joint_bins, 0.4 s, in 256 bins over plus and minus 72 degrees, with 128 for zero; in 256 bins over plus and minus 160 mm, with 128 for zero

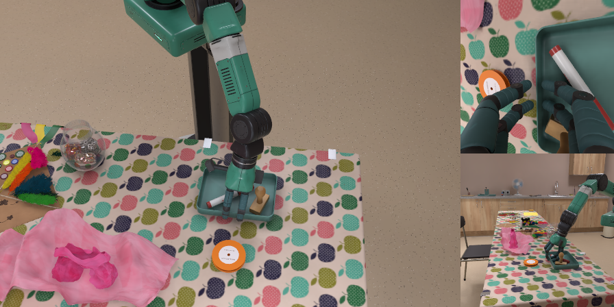R joints -75 68 67 151 -35 55, 297 631 30, 33 15 -93, -67 -66 -34, 15, tips 18 -16 147, 18 15 146, -18 16 147, -18 -14 146. Torso joints 791. Camera 723 1180 1099, -39 -51 -77, -79 61 -1

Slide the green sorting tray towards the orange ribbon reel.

128 123 132 129 127 127 98 128 115 127 128 142 128 128 142 128 128 114 128 128
